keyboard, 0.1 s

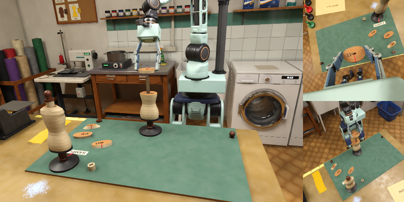R -30 190 916, -11 89 -45, -97 1 25, 79. Base. Camera 517, -2 36 93, 100 5 0

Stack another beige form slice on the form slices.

> a1 f6 x10
